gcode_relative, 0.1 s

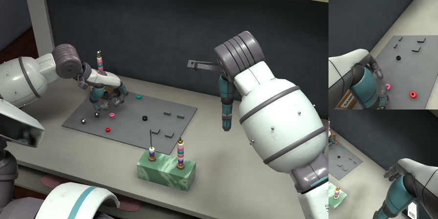R 590 -403 306, 0 0 -100, 100 0 0, 119, tips 21 -14 152, 30 130 154, 6 130 155. L 826 35 47, 0 -2 -100, -77 64 -1, 9, tips 24 -38 133, 26 -79 135, 9 -54 93. Base. Camera -407 -519 1071, 76 22 -61, 26 -96 -3

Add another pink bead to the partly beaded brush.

T2 G91 G1 X0.6 Y1.7 Z-4.4 A0.0 B0.0 C0.0 S9.0
